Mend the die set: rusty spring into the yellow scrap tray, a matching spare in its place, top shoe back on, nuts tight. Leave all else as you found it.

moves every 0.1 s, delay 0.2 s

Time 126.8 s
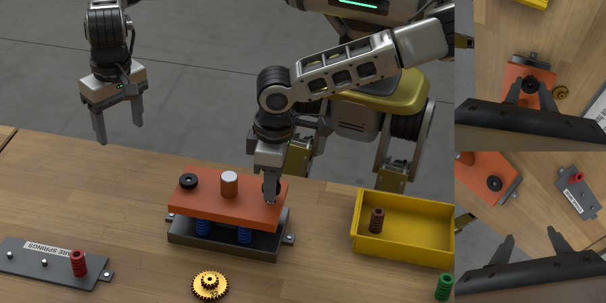C539 R454691499500600500426500433068e448652569 L523708479500600500478500402033e591628482

L500503500
L500506500
L500508500
L500509500
L500506500
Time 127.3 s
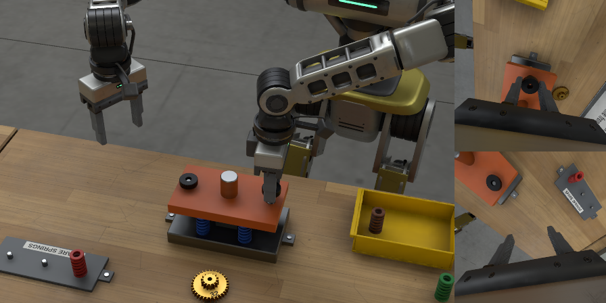C539 R454691499500600500426500433068e448652569 L523710478500600500478500402033e590629482

hold
hold
L500501500500524500500
L500501500500549500500
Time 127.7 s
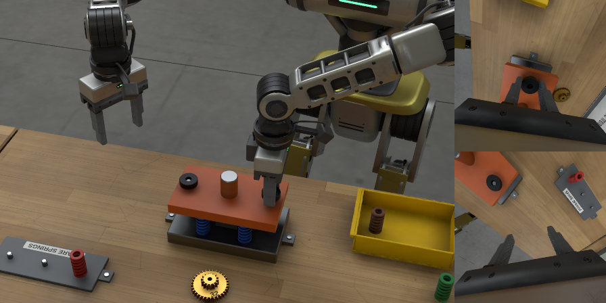C539 R454691499500600500426500433068e448652569 L523711479500600500478500402033e590630482

L500501500500559500500
L500501500500560500500
L500501500500559500500
L500501500500559500500
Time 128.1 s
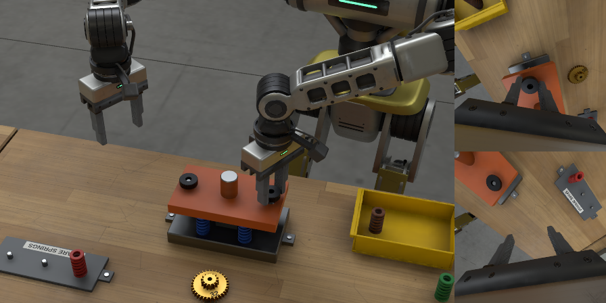C539 R454691499500600500426500433068e448652569 L523711478500600500414500449033e591634480

L500501500500559500500
L501501500500559500500
L501501500500559500500
L501501500500559500500
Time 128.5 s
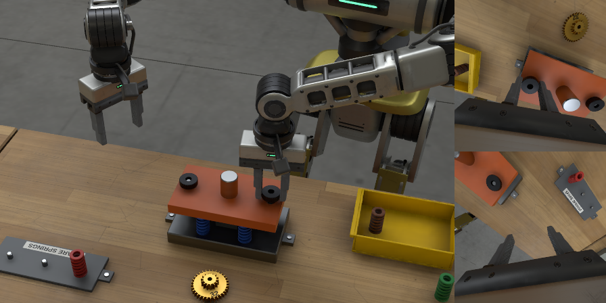C539 R454691499500600500426500433068e448652569 L523711478500600500403500524033e592637478

L501501500500559500500
L501501500500560500500
L501501500500560500500e500504499
L501501500500559500500
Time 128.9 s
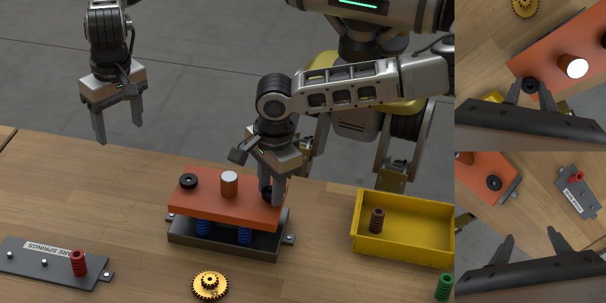C539 R454691499500600500426500433068e448652569 L523712478500600500459500591033e593641477

L501501500500559500500
L501501499500559500500
L501500499500559500500
L501500499500559500500
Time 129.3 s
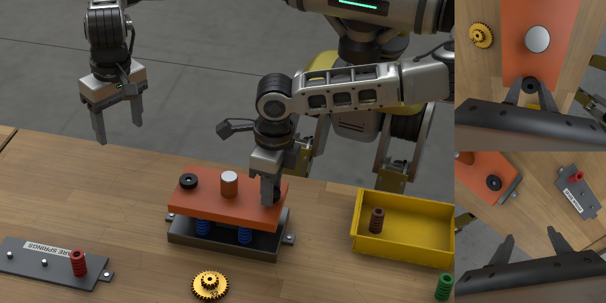C539 R454691499500600500426500433068e448652569 L523712479500600500556500583033e594644476

L501500499500559500500
L501500499500559500500
L501500499500559500500
L501500499500559500500e499500500
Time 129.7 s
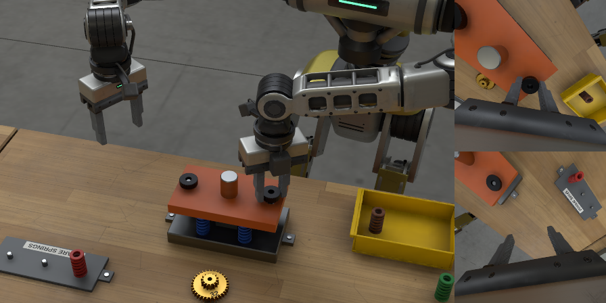C539 R454691499500600500426500433068e448652569 L523712479500600500598500519033e594646476

L501500499500559500500
L500500499500559500500
L500500499500559500500
L500500499500555500500
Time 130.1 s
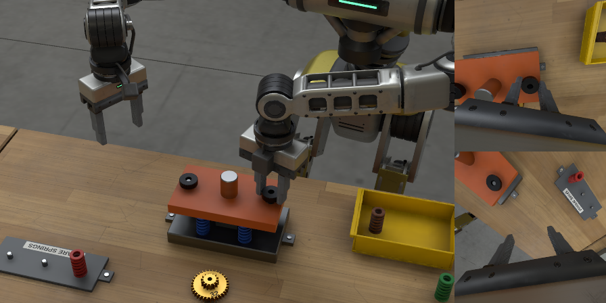C539 R454691499500600500426500433068e448652569 L523712479500600500576500435033e595647476

L500500499500534500500
L500500499500512500500
hold
hold
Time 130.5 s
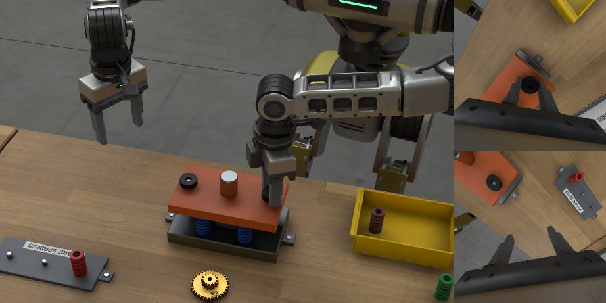C539 R454691499500600500426500433068e448652569 L523712479500600500522500403033e595648476

L500500499500500500525
hold
hold
hold
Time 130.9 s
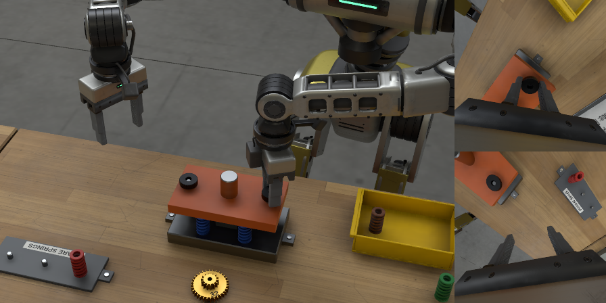C539 R454691499500600500426500433068e448652569 L523712478500600500521500402048e595648476

L500500501500495500500
L500500501500475500500
L500500500500453500500
L500500500500443500500
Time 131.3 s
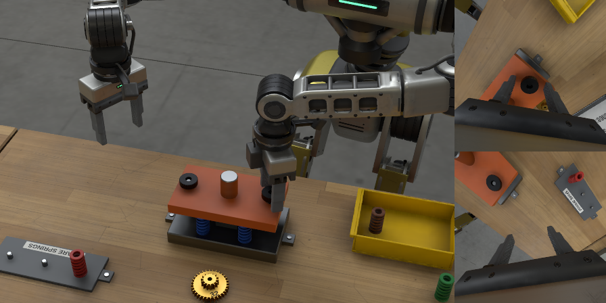C539 R454691499500600500426500433068e448652569 L523712478500600500529500404058e595648476

L500500500500441500500
L500500500500441500500e499493501
L500500500500441500500
L500500500500441500500
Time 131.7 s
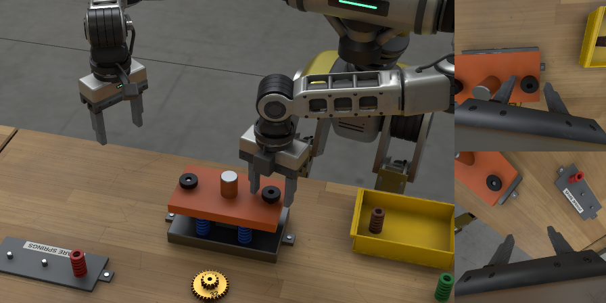C539 R454691499500600500426500433068e448652569 L523712478500600500591500459058e595648476

L500500501500441500500
L499500501500441500500
L499500500500441500500
L500500499500441500500
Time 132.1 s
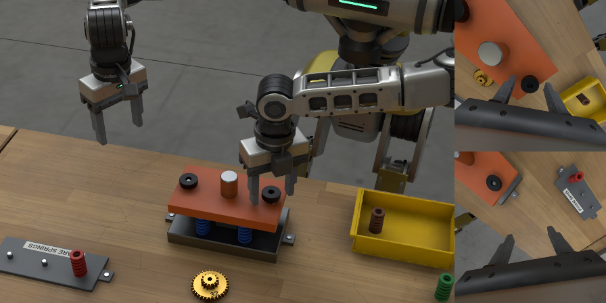C539 R454691499500600500426500433068e448652569 L523712479500600500583500556058e594645476

L501500500500441500500
L500500501500441500500e499491502
L500500500500441500500
L500500500500441500500
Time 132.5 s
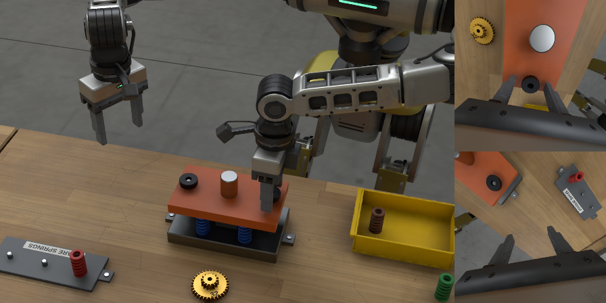C539 R454691499500600500426500433068e448652569 L523712478500600500508500600058e594642477

L500500500500441500500
L500500500500441500500
L500500500500441500500
L500500500500441500500
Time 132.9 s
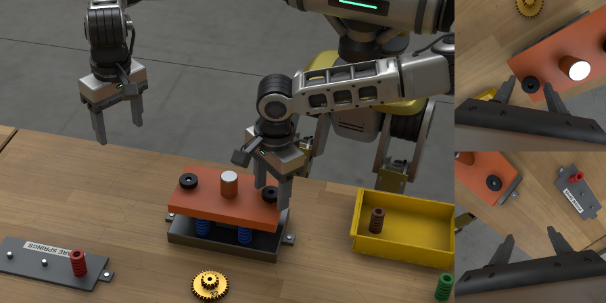C539 R454691499500600500426500433068e448652569 L523712479500600500435500576058e593640477

L500500500500441500500
L500500500500441499500e496489505
L500499500500445500460
L500500500500466500460
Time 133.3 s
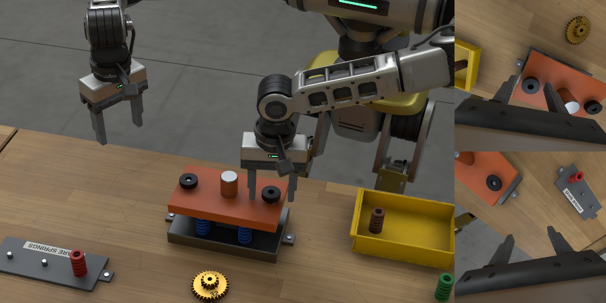C539 R454691499500600500426500433068e448652569 L523712478500600500400500496058e593638478

L500500500500488500463
hold
L500500500500504500500
L500500500501525500500
